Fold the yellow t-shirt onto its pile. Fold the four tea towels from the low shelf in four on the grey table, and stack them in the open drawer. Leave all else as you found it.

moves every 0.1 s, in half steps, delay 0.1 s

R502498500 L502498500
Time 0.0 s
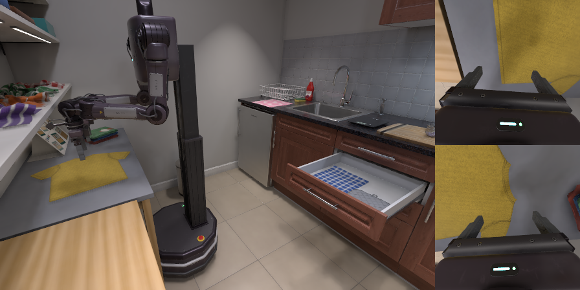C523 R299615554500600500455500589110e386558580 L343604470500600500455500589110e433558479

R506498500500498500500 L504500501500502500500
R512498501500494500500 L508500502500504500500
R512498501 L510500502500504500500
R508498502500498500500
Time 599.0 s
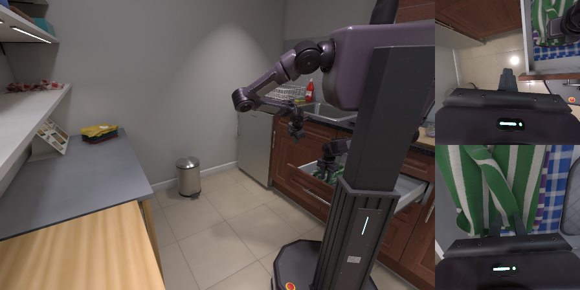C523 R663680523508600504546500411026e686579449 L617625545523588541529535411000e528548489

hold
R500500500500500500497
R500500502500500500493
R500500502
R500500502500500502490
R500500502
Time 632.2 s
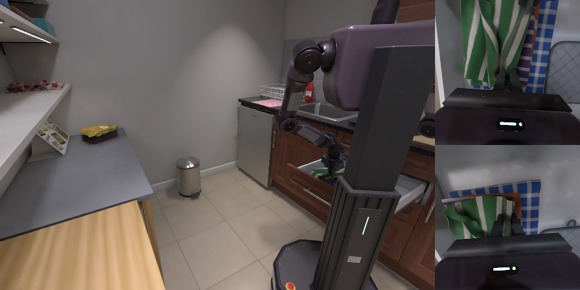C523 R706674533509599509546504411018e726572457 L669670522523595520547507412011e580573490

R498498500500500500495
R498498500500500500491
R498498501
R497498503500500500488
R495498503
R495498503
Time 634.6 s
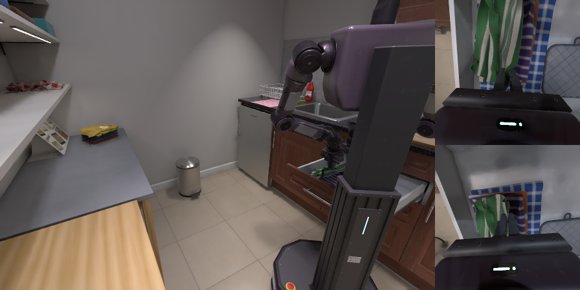C523 R703660539509599509546504411005e725572458 L668660524523595520546507412011e576573491

R496494501
hold
hold
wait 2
R498492501 L498492501
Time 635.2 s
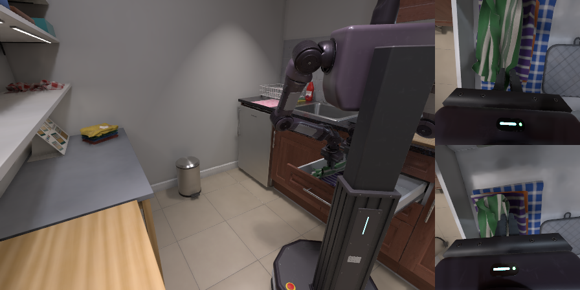C523 R702659539509599509546504411005e724572459 L667659524523595520547507412011e575573491

R497484505 L497484503
R494474509502500500500 L494474507502500500500
R493466513 L492466508
R490462514502500500500 L491462510
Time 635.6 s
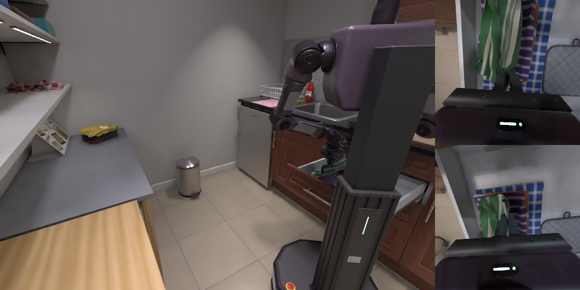C523 R702656541509599510546504411005e723572459 L667656525523595520547508412011e574573491

R490458516503500503500 L493460511502500500500
R490456514 L493458511
R493458513502500500500e487504511 L493458511
R491458512502500500500 L494458509501500502500
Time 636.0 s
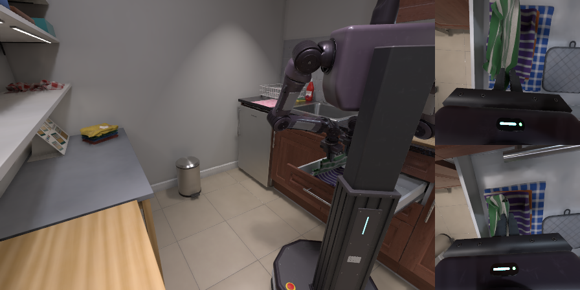C523 R700647544508599511546506411005e720574459 L666647528522595521547509412011e571572491

R493456513502500500500 L494458509
R491456510502500500500 L494458509
R492456508504500501500 L492458506502500500500e503502497
R494460509 L494460507
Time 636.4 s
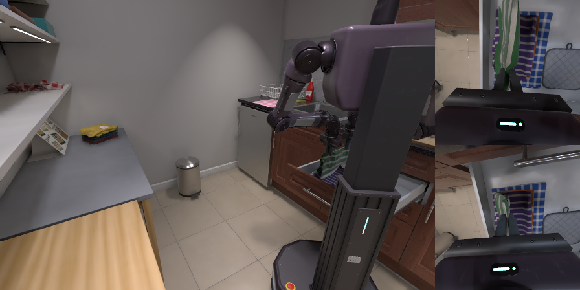C523 R698637547507599513546508412005e715575461 L664638530522595522546510412011e571573489

R496462509502500500500 L496462507
R496470507 L497472503
R498480501e473504501 L498482501
L498490500
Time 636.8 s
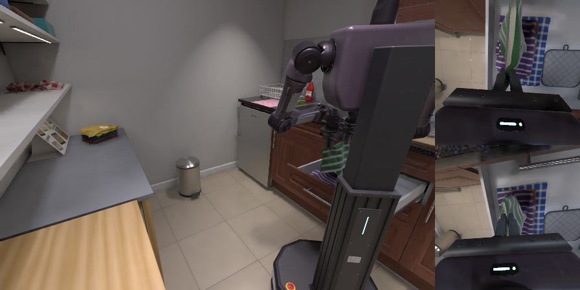C523 R697630549506599515546510412005e707577462 L663630532521595522546510412011e573574487

hold
hold
hold
hold
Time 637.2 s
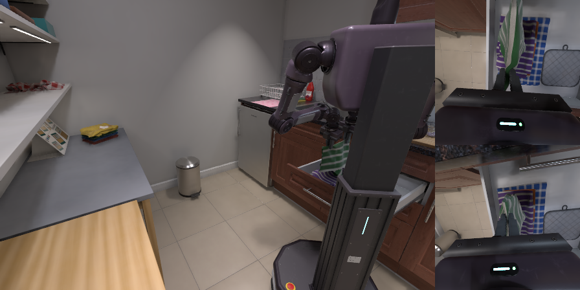C523 R697629549506599515546510412005e705577461 L663629532521595522546510412011e573574486

hold
hold
hold
hold
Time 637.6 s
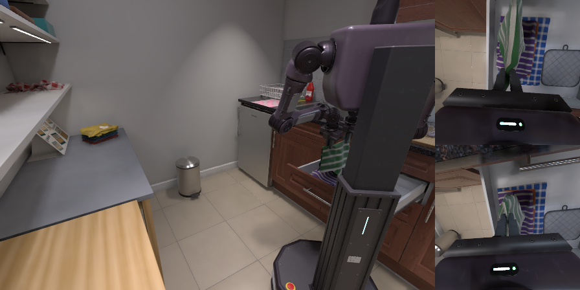C523 R697629549506599515546510412005e705577461 L663629532521595522546510412011e573574486

hold
hold
hold
hold
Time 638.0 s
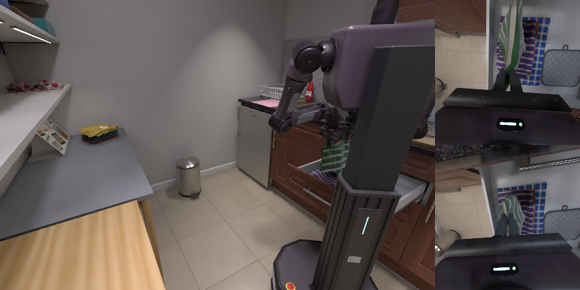C523 R697629549506599515546510412005e705577461 L663629532521595522546510412011e573574486

hold
hold
hold
hold
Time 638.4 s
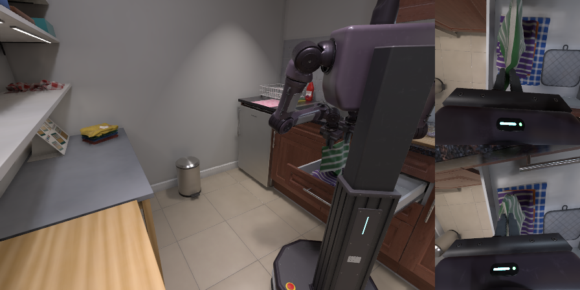C523 R697629549506599515546510412005e705577461 L663629532521595522546510412011e573574486

hold
hold
R495494503 L497496503
R494492509502500500500 L494492507502500500500
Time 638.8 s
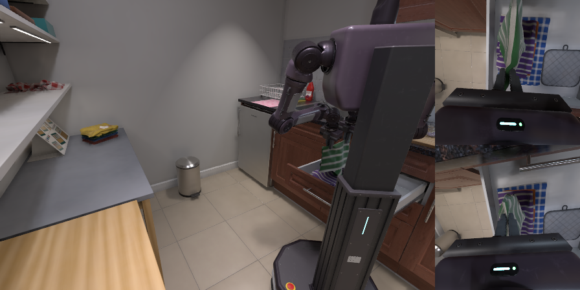C523 R697629549506599515546510412005e705577461 L663629532521595522546510412011e573574486

R491490512 L491490510
R490488516 L490488516
R486486521502500500500 L489486520502500500500
R485486525 L486486523
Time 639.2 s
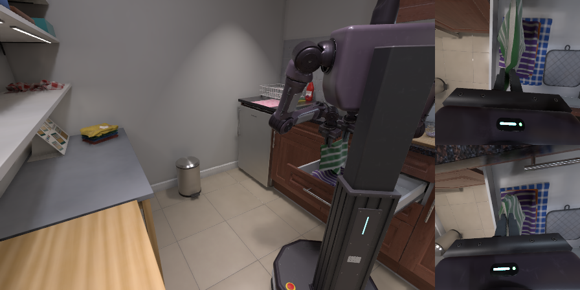C523 R696627552506599515546511412005e703577464 L662627535521595523546511412011e574574486

R484486529502500500500 L484484531502500500500
R481486532503500503500 L481484532501500502500
R478488538 L478488538503500503500
R477492544504500501500 L477492542
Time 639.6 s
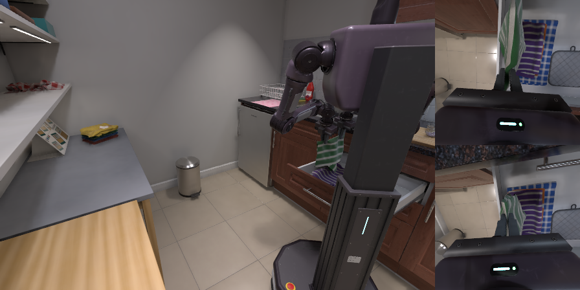C523 R692624559505598517546513412005e703575469 L658624541520595524546513412011e575575486

R474496547504500501500 L474496547504500501500
R474498547 L473498551504500501500
R473498549504500501500 L473500549
R474500547 L474500547502500500500
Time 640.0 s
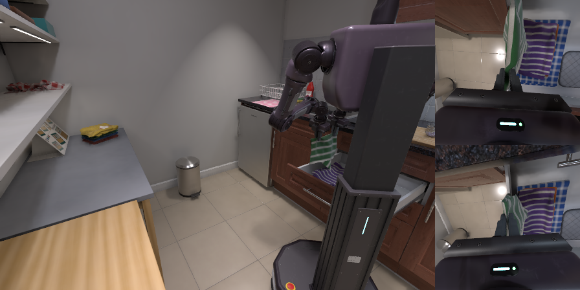C523 R686624570504598518546514412005e704571479 L653623552519594527546515412011e573573491

R479502542503500503500 L475502541504500501500
R480504536503500503500 L480506536504500501500
R483520525 L485522527
R491536512502500500500 L490536516502500500500
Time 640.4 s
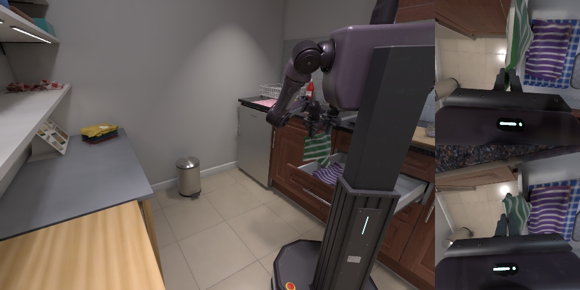C523 R681625580503598520545517412005e705567487 L648624562519594528546517413011e571570495

R504538491504500501500e521496499 L502538492
R514532469 L514532470504500501500
R521528458503500503500 L519528459505500503500
R521522456505500503500 L521522456505500503500
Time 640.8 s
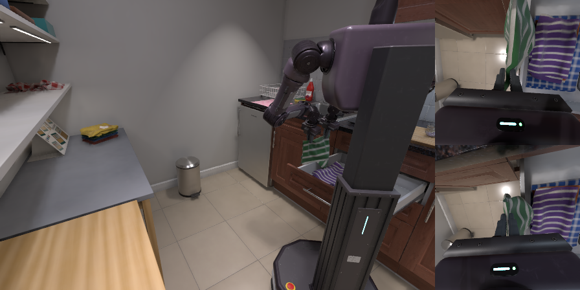C523 R681633579503598522545518413005e709566486 L648632562518594529546519413011e568569496

R519518457505500503500 L521518456504500501500
R519518457504500501500 L520518455504500501500
R521518458504500501500 L520518455504500501500
R521518456505500503500 L521518458504500501500
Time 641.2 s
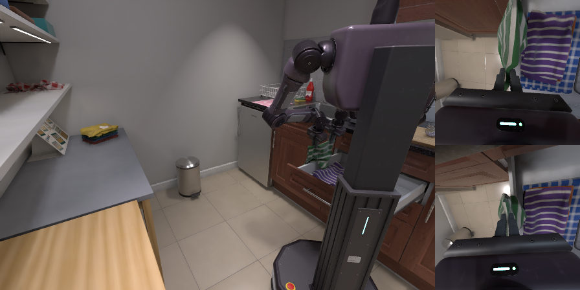C523 R686638570501597525545522413005e715570476 L653637552516593533545522414011e567570494

R521520458505500503500 L521520458505500503500
R521522458504500501500 L521522458505500503500
R519524459504500501500 L519524459506500501500
R518524461505500503500e534496465 L518524461506500501500
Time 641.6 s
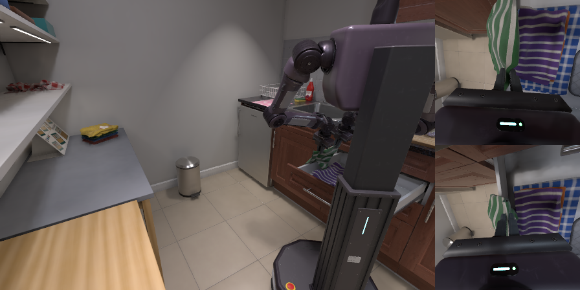C523 R691643560499596528544526414005e722572465 L658642543514592536545526415011e568570495

R518526461505500503500 L518526461503500503500
R518526461506500501500 L518526461503500503500
R516524463504500501500 L518524463504500501500
R515522467503500503500 L514522469504500501500
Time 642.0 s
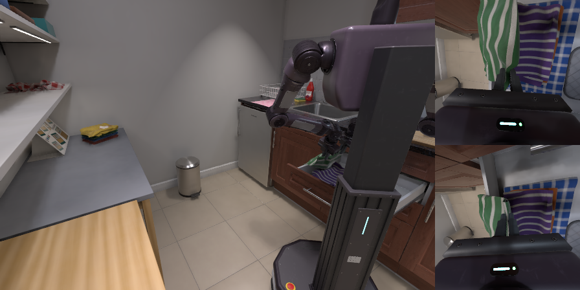C523 R696649552497595532544530415005e729570456 L662648534512591539544530416011e571570497

R513520472503500503500 L513520472504502501500
R510518478504500501500 L510518476504500501500
R507516481 L507514479
R506512483502500500500 L504512483502500500500
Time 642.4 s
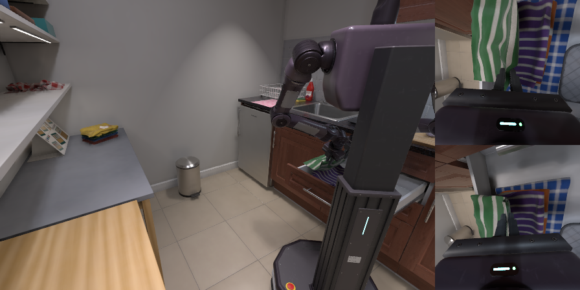C523 R699654546496594535543533416005e732569451 L665653528511590542544533416011e575570498

R503508486 L503510486
R502506490 L502506490
L501502494
R499500498
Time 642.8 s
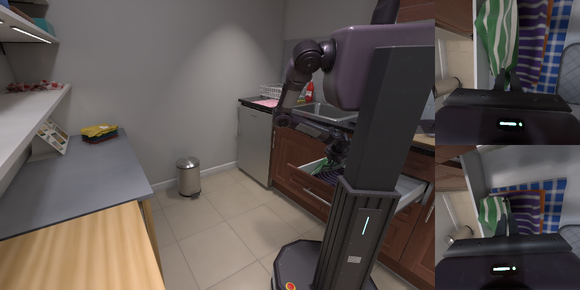C523 R700656543495593535543534416005e733569448 L667656526511590543544534417011e577570498

hold
hold
R500502494502500500500 L499504496502500500500
R503506488504500501500 L502508490503500503500
R506512483504500501500 L506512483503500503500
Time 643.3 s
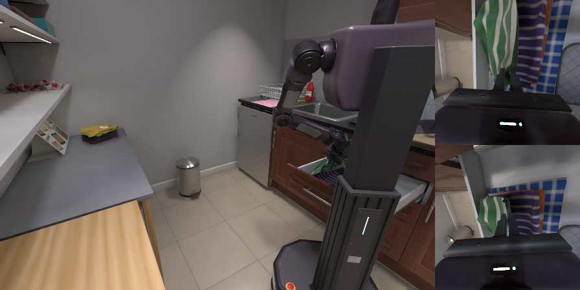C523 R700657543495593536543534417005e734568448 L667656525511590543544534417011e578570498

R509516480506500501500 L509516480506500501500
R510520476505500503500 L507520479506500501500
R510522476505500503500 L509522480506500501500
R510522478506500501500 L507524479505500503500
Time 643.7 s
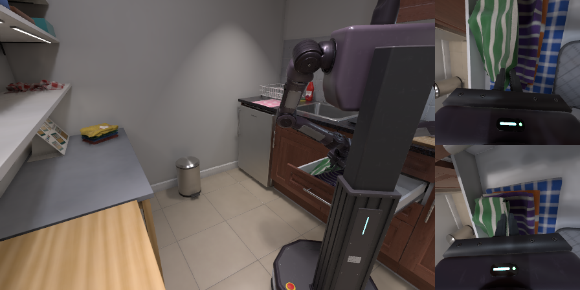C523 R703660539493592539542538418005e735567444 L669660521509588546543538418011e583571497

R508522477506500501500 L507522479505500503500
R507522479505500503500 L507522479506500501500
R507524479505500503500 L507524481506500501500
R509524480508500502500e504496493 L506526483505500503500
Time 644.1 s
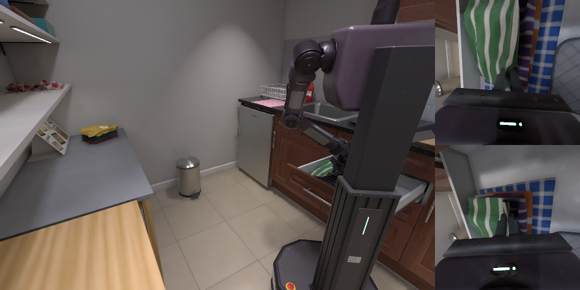C523 R705666534491590543542542419005e736566440 L671666517507586550542543420011e590571495

R507522479506500501500 L506524483505500503500
R506516485504500501500 L505518487
R502510490504500501500 L502512490502500500500
hold
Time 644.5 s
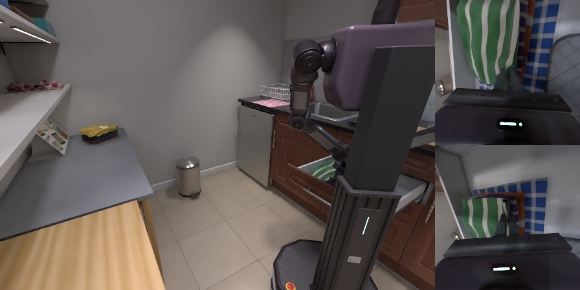C523 R707671530490588546541546421005e737566439 L673671514505585553541547422011e597572492

R499500498
hold
hold
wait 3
R501498496494500499507 L499500498497500497510
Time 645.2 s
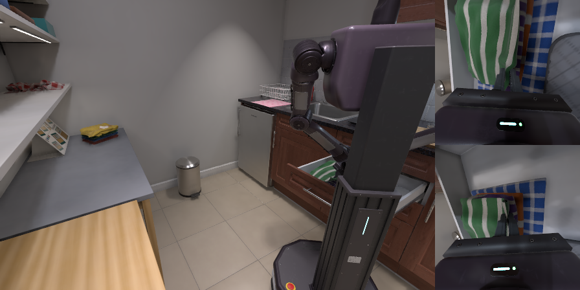C523 R707672530490588547541547422005e736566438 L673672514505584553541547422011e598572491

R502498492489500495515 L499500496491500496509
R504500493489500493500 L500500494487500495500
R502502490489500493517 L502500490487500493517
R503502488487500493500 L505502489487500493500
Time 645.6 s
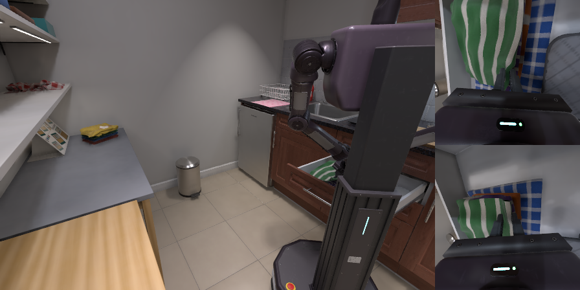C523 R708672529492591542542541419020e736566439 L673672513507587548543541419011e595572491

R503500486487500495506 L505502487489500493513e491500502
R505500487487500495500 L504502484489502493500
R506502485487500493500 L506502485487500495500
R507502479489500493500 L507502481487500495500
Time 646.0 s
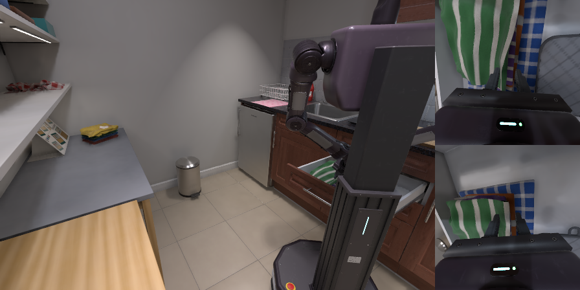C523 R709672526497594533544531416034e736566441 L675673510513591540544531416034e592573491

R511500474489500495500 L510500476489500493500
R514494470487500495500 L514494470489500493500
R512488468489500493500 L515488467489500495500
R507478479493500496500 L507480479493500496500
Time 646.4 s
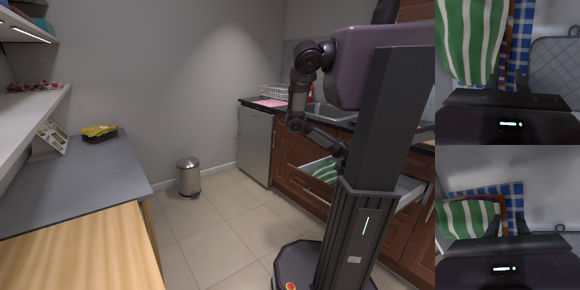C523 R712672521501597524545521413034e737566441 L677673505517593531545521413034e591574489

R502470490 L500472492497500497500
R499464496498500500500e513488497 L499466498
R500460498499500498500 L500460498498500500500
R500460500 L498460500
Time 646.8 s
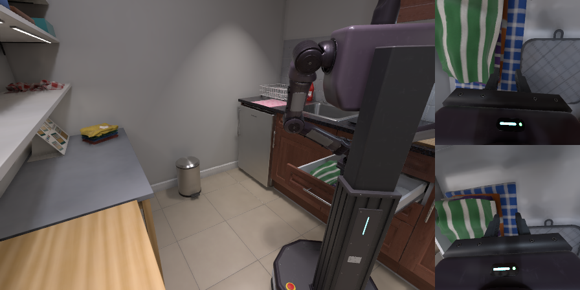C523 R713666518503598520545517412034e740564438 L679667502519594528546517413034e588574488

R496464499 L498464500
R495466505 L496468501502500500500
R494468509502500500500 L495468505
R492468515 L493468511502500500500
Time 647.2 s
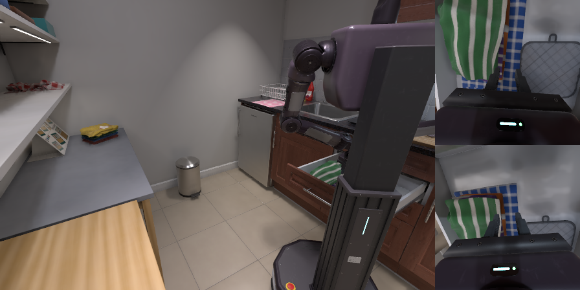C523 R713658519504598520545516412034e741562437 L679659503519594528546517413034e584574489

R490470516501500502500 L490468516504500501500
R486470521 L489468518
R486470523502500500500 L488470522502500500500
R485472527504500501500 L486472523502500500500
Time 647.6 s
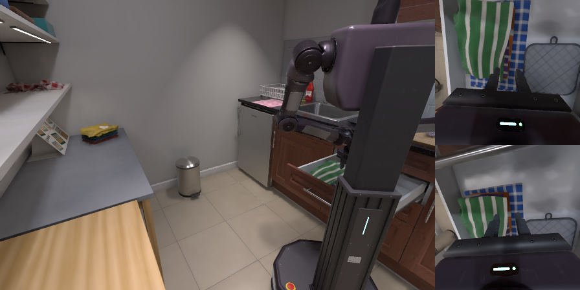C523 R711652522502598521545518413034e741563438 L677652506518594529546519413034e580573490

R483474527 L485472525504500501500
R485478525502500500500 L486476521
R486482523e495508521 L489480520
R488488515 L490488514
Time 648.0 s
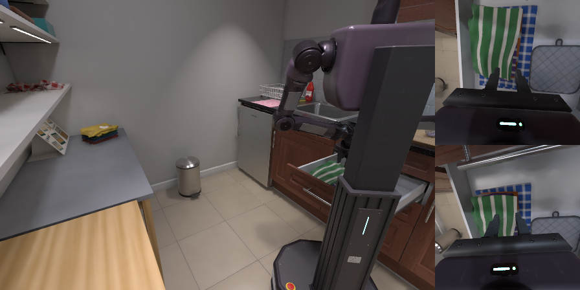C523 R708646529501597523545520413034e738565441 L674646512518593531545520413034e577573491

R493490511 L492492508501500502500
R497494505 L495494503
hold
hold
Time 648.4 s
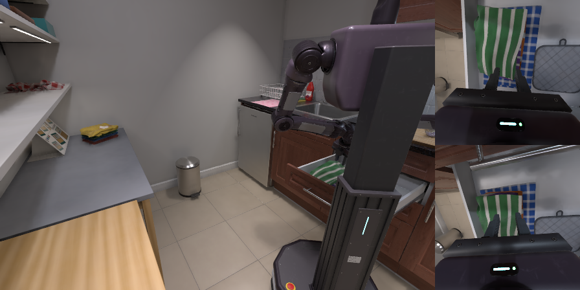C523 R706644532501597524545520413034e737566443 L673644514516594531545521413034e576573491

hold
L498498500
R498490500e500490500 L498490500e501490504
R498474500e500476500 L498476500e501474504
R499460498e500462500 L499462498e502462500
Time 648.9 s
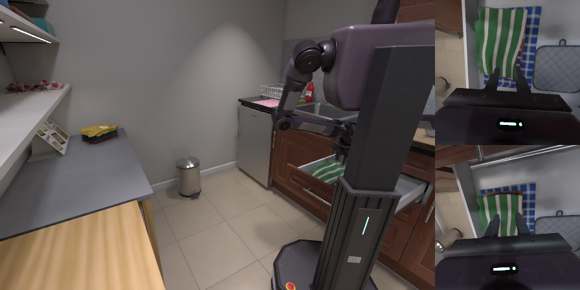C523 R706644532501597524545520413034e737565443 L673643514516593531545521413034e576572492

R497450497e500458500 L499452498e499458498
R499446498e500458500 L499446498e499458498
R498452500e500460502 L499452498e499460498
R498458500e500460502 L498458500e500460498
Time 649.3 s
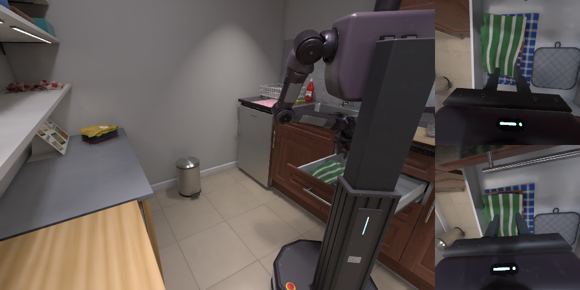C523 R706633532501597524545521413034e737556443 L673633514517593531545521413034e576563491

R498458500e500460502 L498458500e500460500
R498458500e500460500 L498460500e500460500
R498466500e500460502 L499468498e501460502
R499480498e500468502 L497482497e503468503
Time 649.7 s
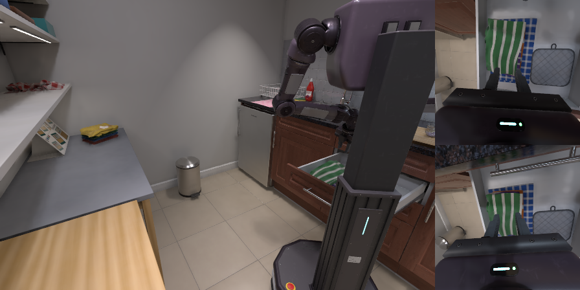C523 R706624532501597524545521413034e737547443 L673623514516593531545521413034e576554491

hold
hold
hold
hold
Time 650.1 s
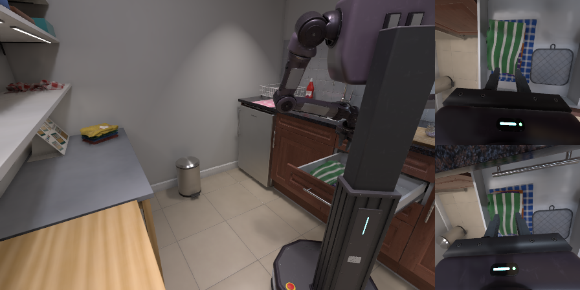C523 R706622532501597524545520413034e737543443 L673621514516593532545521413034e576550492

hold
R496498499e487508493
R496498499502500500500e464522480
Re446530470
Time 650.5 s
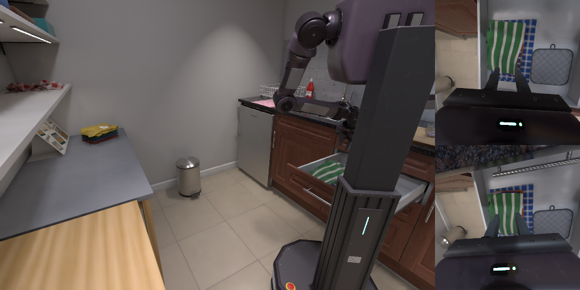C523 R706622532501597524545521413034e736544443 L673621514516594531545521413034e576550492

Re439530472
Re438524476
Re437520480
Re438518482
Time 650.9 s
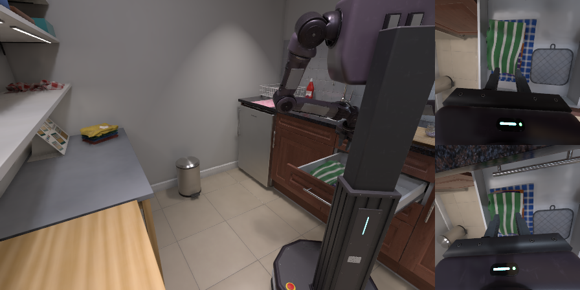C523 R706622532501597524545521413034e724550436 L673621514516594531545521413034e576550492

Re448514487
R499498498
hold
hold
